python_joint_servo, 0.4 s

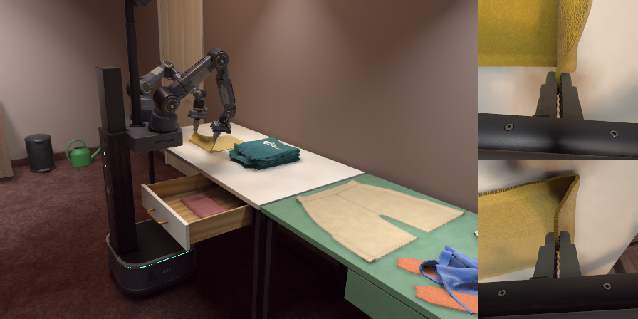R joints -2 51 -12 108 37 37 54, 401 -106 867, -14 54 -83, -99 1 17, 3. L joints 30 64 48 107 -72 67 -29, 403 139 868, -17 0 -99, -99 1 17, 3. Torso joints 590. Base. Camera -693 -1946 1491, 54 77 -33, 82 -56 2
right.servo_j([-0.026, 0.889, -0.217, 1.894, 0.650, 0.648, 0.950])
right.gripper.move(0.003)
left.servo_j([0.515, 1.113, 0.835, 1.870, -1.250, 1.170, -0.505])
left.gripper.move(0.003)
torso.move(0.590)
base.move(0.000, 0.000, 0.000)

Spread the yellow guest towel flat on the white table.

right.servo_j([-0.051, 1.041, -0.276, 1.631, 0.595, 0.861, 1.100])
right.gripper.move(0.000)
left.servo_j([0.468, 1.242, 0.819, 1.599, -1.170, 1.301, -0.682])
left.gripper.move(0.000)
